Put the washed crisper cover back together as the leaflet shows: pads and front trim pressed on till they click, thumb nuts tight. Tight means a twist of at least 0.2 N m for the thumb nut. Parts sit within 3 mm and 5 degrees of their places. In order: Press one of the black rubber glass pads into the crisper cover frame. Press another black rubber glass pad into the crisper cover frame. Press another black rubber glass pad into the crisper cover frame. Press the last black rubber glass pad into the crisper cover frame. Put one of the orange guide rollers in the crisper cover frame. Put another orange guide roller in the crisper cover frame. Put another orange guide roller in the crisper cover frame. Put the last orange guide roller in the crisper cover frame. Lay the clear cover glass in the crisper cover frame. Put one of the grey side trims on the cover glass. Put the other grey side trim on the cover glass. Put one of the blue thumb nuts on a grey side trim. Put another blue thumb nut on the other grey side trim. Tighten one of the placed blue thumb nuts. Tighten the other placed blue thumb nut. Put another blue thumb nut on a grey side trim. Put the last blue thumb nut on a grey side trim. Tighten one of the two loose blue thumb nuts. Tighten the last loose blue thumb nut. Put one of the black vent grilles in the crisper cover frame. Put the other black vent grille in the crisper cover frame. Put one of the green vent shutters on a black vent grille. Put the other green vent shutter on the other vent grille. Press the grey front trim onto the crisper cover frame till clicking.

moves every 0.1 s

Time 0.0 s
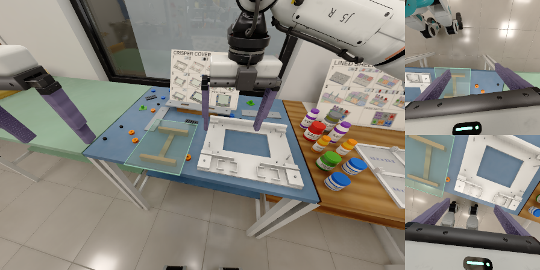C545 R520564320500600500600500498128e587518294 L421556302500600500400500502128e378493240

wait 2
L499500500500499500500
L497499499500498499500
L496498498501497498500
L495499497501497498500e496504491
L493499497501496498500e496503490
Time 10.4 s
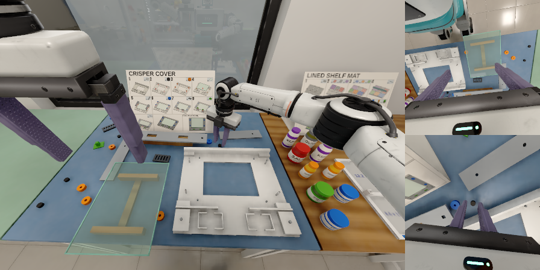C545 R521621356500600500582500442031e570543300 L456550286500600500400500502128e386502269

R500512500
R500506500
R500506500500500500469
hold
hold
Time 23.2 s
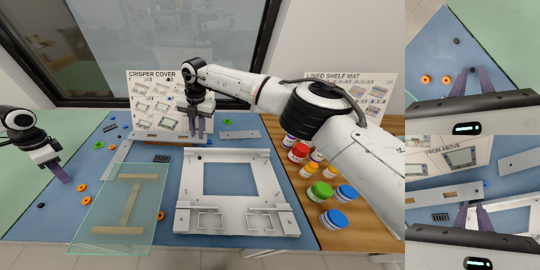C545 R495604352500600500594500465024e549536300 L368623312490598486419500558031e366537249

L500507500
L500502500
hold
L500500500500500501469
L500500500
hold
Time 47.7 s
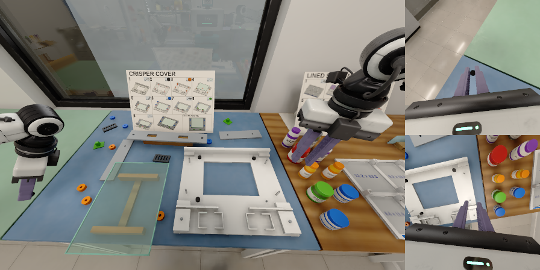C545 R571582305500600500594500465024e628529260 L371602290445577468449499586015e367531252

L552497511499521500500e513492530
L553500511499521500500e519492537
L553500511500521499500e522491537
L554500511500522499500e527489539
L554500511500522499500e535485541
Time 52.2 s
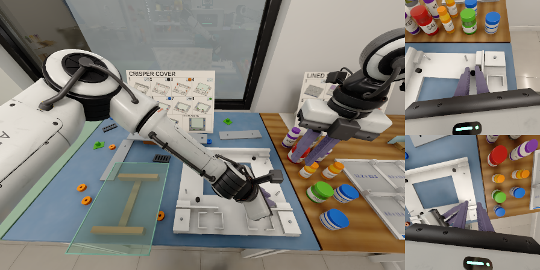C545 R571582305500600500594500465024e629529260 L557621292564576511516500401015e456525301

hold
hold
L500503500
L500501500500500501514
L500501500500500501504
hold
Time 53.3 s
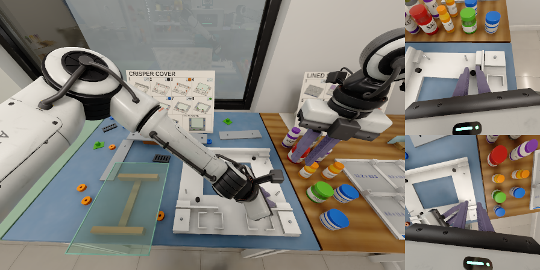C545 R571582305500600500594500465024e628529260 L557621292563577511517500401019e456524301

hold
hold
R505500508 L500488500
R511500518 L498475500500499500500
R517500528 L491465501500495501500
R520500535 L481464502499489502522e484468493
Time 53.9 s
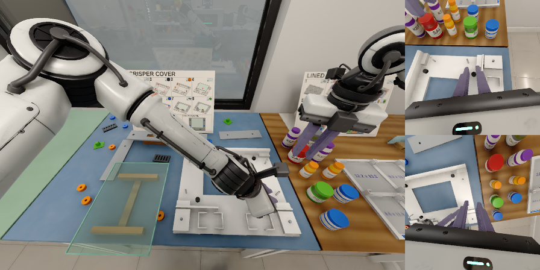C545 R575582313500600500594500465024e627530262 L555611292563577513520500402019e454515299

R522500539 L466476503498480504500
R521500537 L453492504498472505500
R517500529 L448500504497468505500
R511500519 L446501504496467505500
R506500509 L446501505496467506500
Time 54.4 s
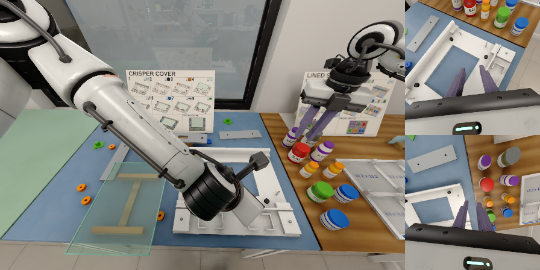C545 R585582329500600499594500465024e624530268 L531605294543583536565499424041e444509298

L446501505496468505500
L446501505495468504500
L445501505494467504500
L445502505494467503500
L445502504494467502500
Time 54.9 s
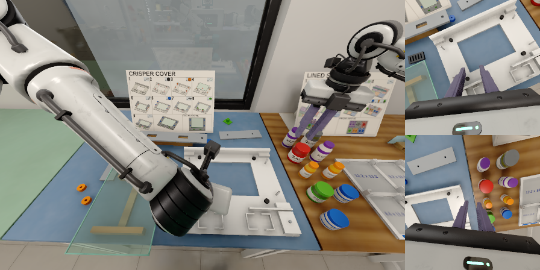C545 R585582330500600500594500465024e624530268 L501605297512589545597499475041e435507298

L446501504493467502500
L446501504493467501500e467498493
L445501505494468500500
L445500505494468499500
L446501504494468499500
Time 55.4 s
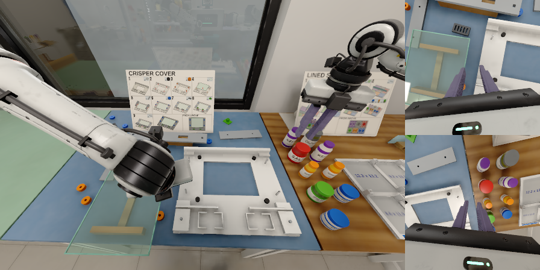C545 R585582330500600500594500465024e624530268 L471604299488594533593499536041e414507293

L447501503495469499500
L446500501498470499500e456504476
L446500499500472500500e459503473
L447500497501475502500
L447500496502477504500e464514472
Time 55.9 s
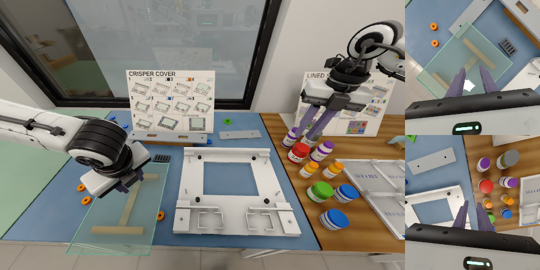C545 R585582330500600500594500465024e624530268 L442605299476595519561499579041e389511279

L447500494503479506500e466523473
L447500492503480507500e469526472
L446500491503481508500e473521470
L446500492503482509500
L449502492502482509500
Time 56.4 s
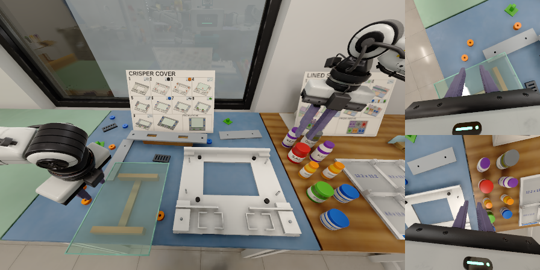C545 R585582330500600500594500465024e624530268 L412605295460591511527500596041e372523261

L454505493501484509500
L469512496501490506500
L485516498501495504500e499512500
L495510500
L499503501
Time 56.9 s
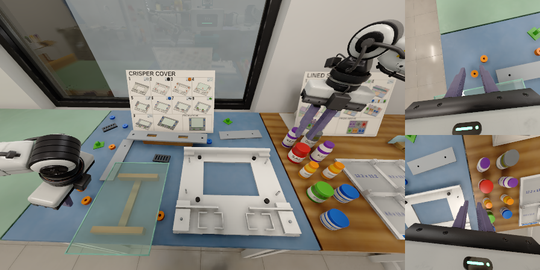C545 R585582330500600500594500465024e624530268 L398611292450587505509500600041e369529256

hold
hold
L501510501
L501519501
L501522501e501513506
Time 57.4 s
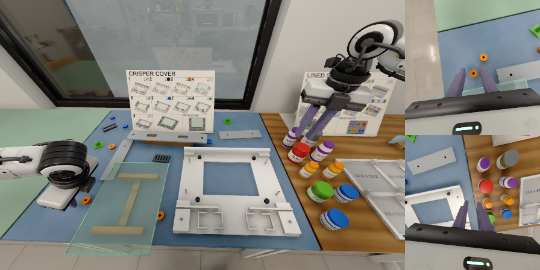C545 R585582330500600500594500465024e624530268 L398616293450586505509500600041e369530258

L501520500e500512504
L500517500e500508503
L500512500e499505501
L501507500500501499500e501505500
Re500497499
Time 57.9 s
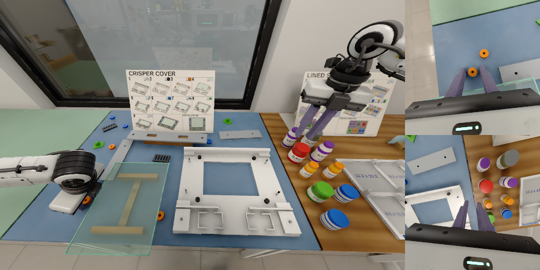C545 R585582330500600500594500465024e624529268 L399623293450587505510500599041e370534260

hold
L500499500500500500460
hold
hold
hold
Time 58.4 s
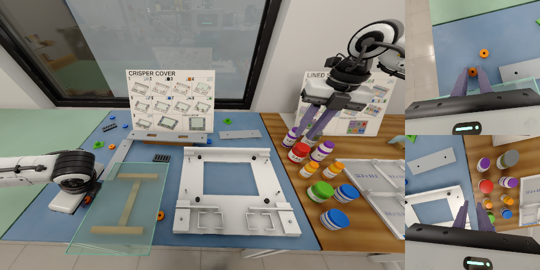C545 R585582330500600500594500465024e624528267 L399623293450587505510500599025e370535259

hold
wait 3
L500488500
L500473500
R500500500 L503460500500501500500
L509455502500503500500
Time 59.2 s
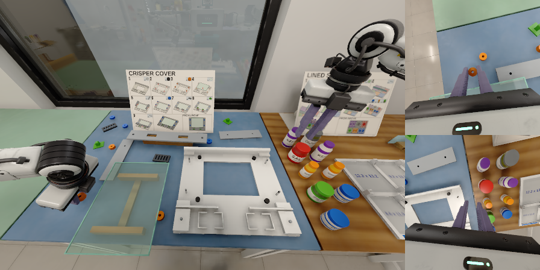C545 R585582330500600500594500465024e624528267 L399612293451587506511499599025e368532256

L526468505499509501500
L543484507499515501500
L552495509500518501500e531483550
L555499509500519500500
L555500508499520499500
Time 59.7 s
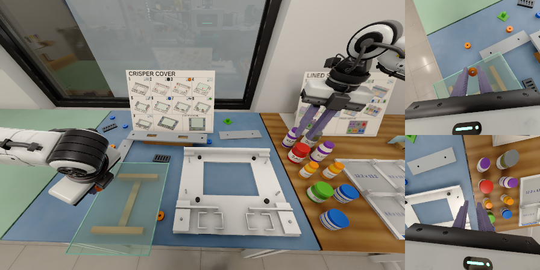C545 R585582330500600500594500465024e624529267 L421603297453586519537500593025e381525276

L555501508499520499500
L555501508500521499500
L555501506500523499500e544493529
L555501504500525499500
L555500502500526499500
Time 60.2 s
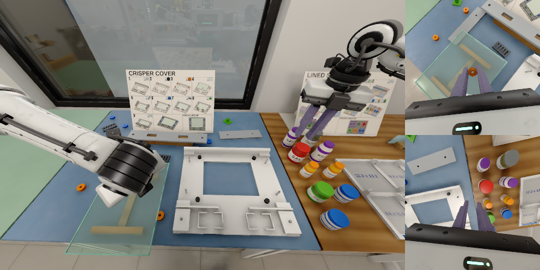C545 R585582330500600500594500465024e624529267 L449603300463586534569501572025e407521294

L555500501500528499500
L556500500500529499500
L555500499500530499500
L555500498500530499500
L555500498500530499500
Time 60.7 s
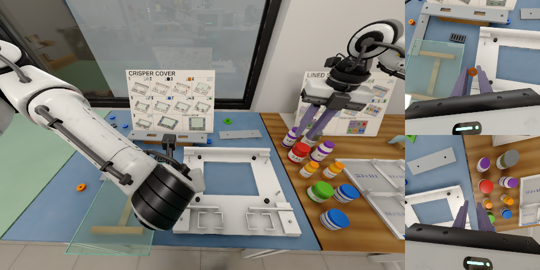C545 R585582330500600500594500465024e624528267 L482603300489586549598500521025e427521301

L555500499500530499500
L555500499500530499500
L555499498499531499500
L555499499499531499500
L555500499500530499500e515498500
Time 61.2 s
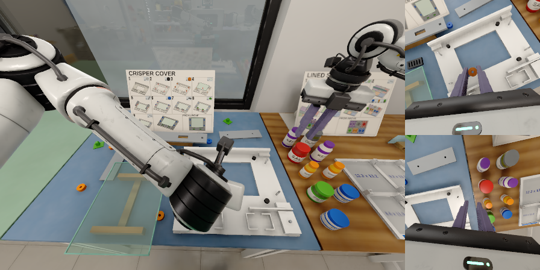C545 R585582330500600500594500465024e624528268 L513602299518587546593500464025e438521302

L554500499500530499500
L554499499500530499500
L555499499500530499500
L555500499500530499500
L555500500500531499500
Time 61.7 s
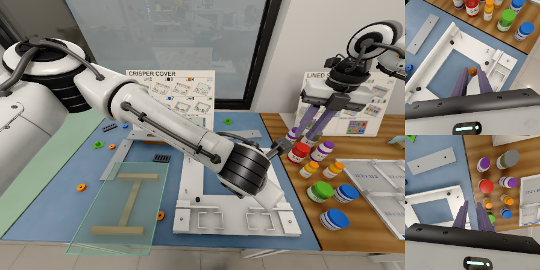C545 R585582330500600500594500465024e624529267 L543603298540587529559501419025e449522302

L554501500500530499500
L549506500500527499500
L542514500500523499500
L525519501500514499500
L508521501
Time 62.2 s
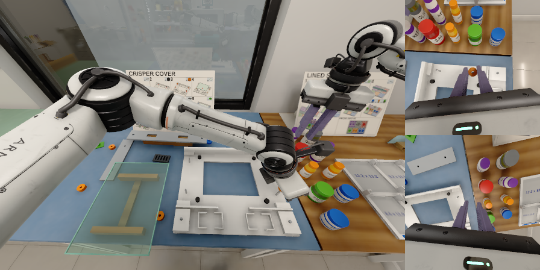C545 R585582330500600500594500465024e624529267 L567608297549587508517500401025e462531300

L500513501
L499505501
hold
hold
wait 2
L500503501
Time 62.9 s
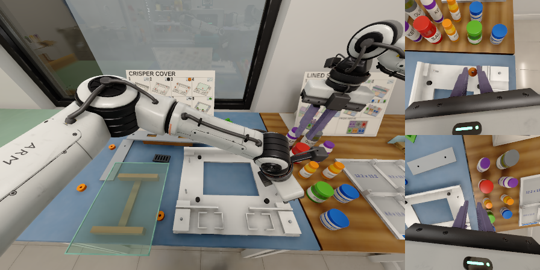C545 R585582330500600500594500465024e624529267 L567612297549587509517500401025e462533300

L499507501499501500500
L499509500
L500510501
L500513501
L500515500
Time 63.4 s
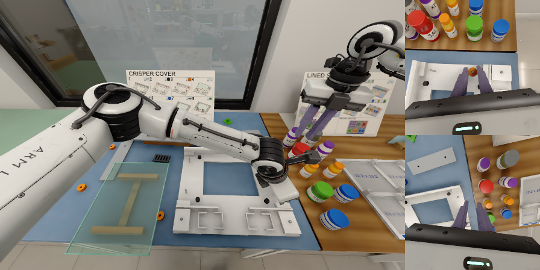C545 R585582330500600500594500465024e624529267 L567617298549587507516499401025e462537300

L500512500
L500508500
L500505500
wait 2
L500501500500500500515
L500501500500500500508
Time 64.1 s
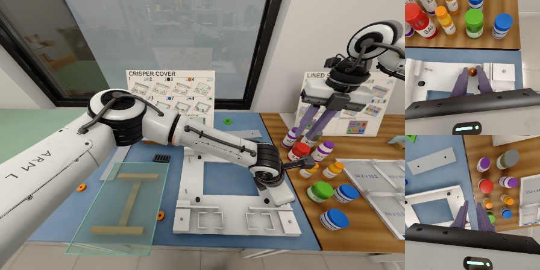C545 R585582330500600500594500465024e624529267 L567621298549587508516500401025e463539300

hold
hold
hold
hold
hold
hold
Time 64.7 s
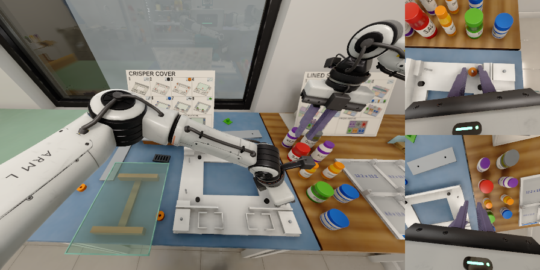C545 R585582330500600500594500465024e624529267 L567621298549587507516499401033e463539300

L500488500
L498475500500499500500e496482501
L490465500500494500500e489471502
L479462501500488501508e484469502
L464475501500479501500
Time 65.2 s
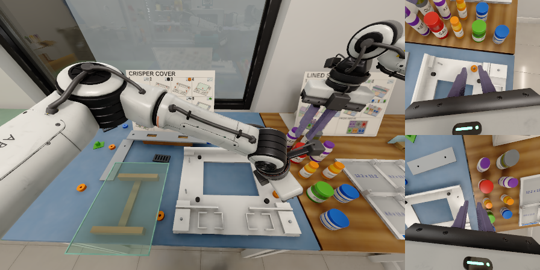C545 R585582330500600500594500465024e624529267 L560606298548587514529500404033e458529301

L453490502499472501500
L448498502499469502500
L446501503499468502500
L446502502499468502500
L446501502498469502500
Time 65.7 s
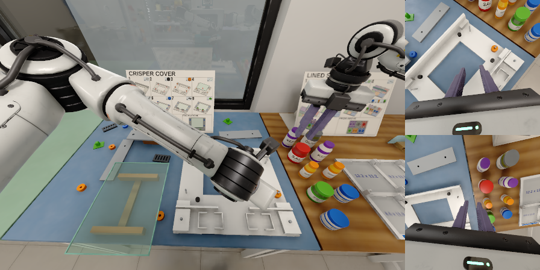C545 R585582330500600500594500465024e624529267 L535604299533588535573499432041e446521302

L446501502498469502500
L446502502498468502500
L446502502498468502500
L446501502499468502500
L446501502499468501500
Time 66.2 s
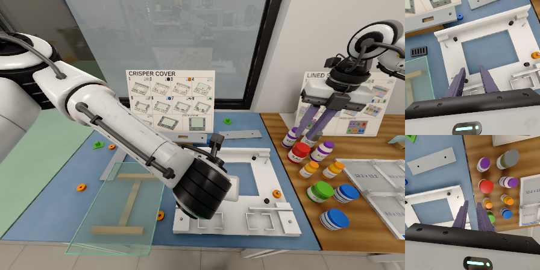C545 R585582330500600500594500465024e624529267 L505605300508589544599499484041e437520302

L446501502498468501500e478498498
L445501502498468501500e476497496
L446501502498468501500
L446501502498468501500
L446501502498468500500
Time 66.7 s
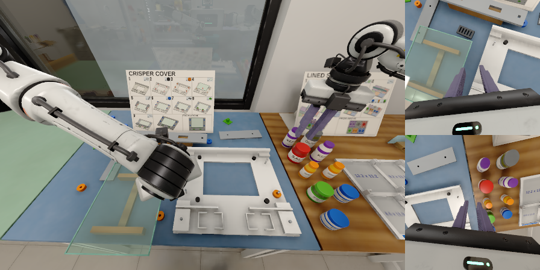C545 R585582330500600500594500465024e624529267 L473605301480591537587499549041e421520299

L446501501498468500500
L446500501498469500500
L447500502499469500500
L447500502499469500500
L447500502499469500500e460502473
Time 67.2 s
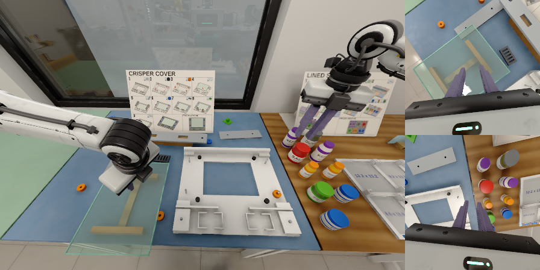C545 R585582330500600500594500465024e624529267 L443605302466592517544500590041e397522289

L447500502500469500500e462502470
L448500502500469499500e464505467
L448500501500469499500
L447500502500469499500
L448500502500470500500
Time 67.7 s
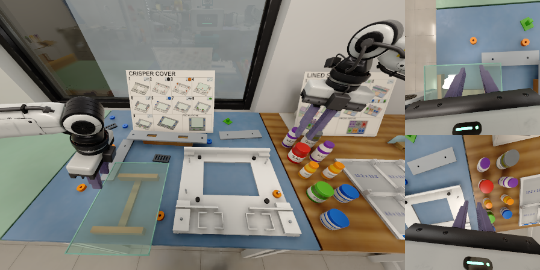C545 R585582330500600500594500465024e624529267 L414605303465593494485500599041e377526270

L449500502500470500500
L449500502500471500500
L453504502501473500500
L460509501501476500500e492504483
L474514501501485500500
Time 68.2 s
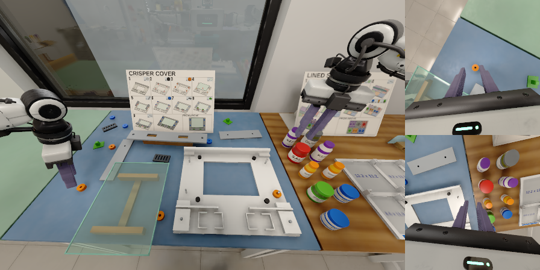C545 R585582330500600500594500465024e624528267 L389608303474594478439501579041e369530256

L487515502501493501500
L495510501
hold
L501500500
L501500500
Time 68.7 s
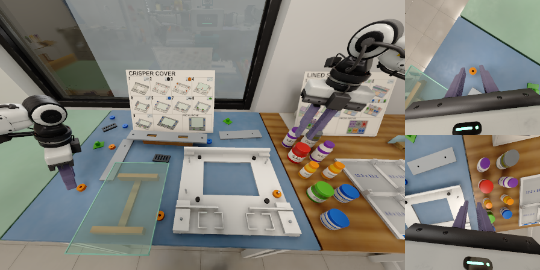C545 R585582330500600500594500465024e624528267 L387611304473594478436500577041e368531255

L501502500
L501509500
L501517499500500499500
L500521499
L500520499
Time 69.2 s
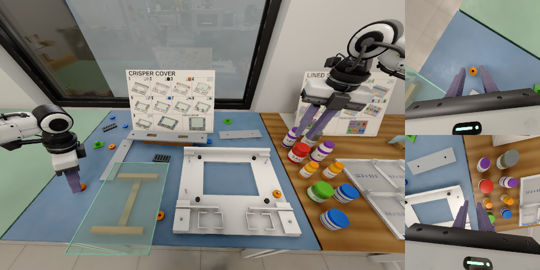C545 R585582330500600500594500465024e624528267 L388619303474594478437501577041e369533256

L500516500
L500512500
L500507500
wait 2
L500499500500500500460
hold
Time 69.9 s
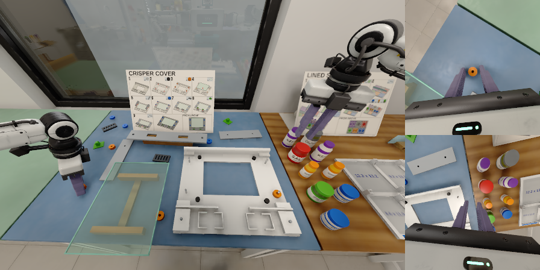C545 R585582330500600500594500465024e624528267 L388623303474594478437500577041e369534257

hold
hold
hold
hold
hold
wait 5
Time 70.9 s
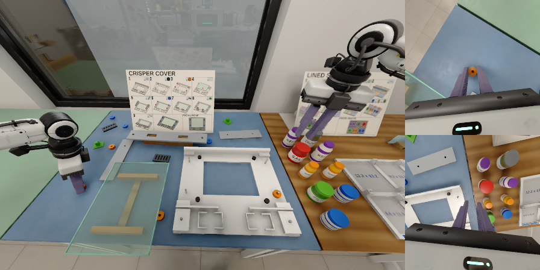C545 R585582330500600500594500465024e624528267 L388623303474594478437500577025e369534257

L500488500
L501474500
L506461500500503500500
L513456499500506500500e501487499
L528467499500513501500
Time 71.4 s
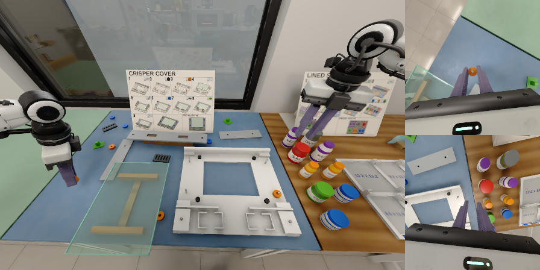C545 R585582330500600500594500465024e624529268 L392606303473594481442499582025e368531255

L544482498499520501500
L552494498499524500500
L554499498499525499500
L554500498499525499500e522488533
L555500498500525499500
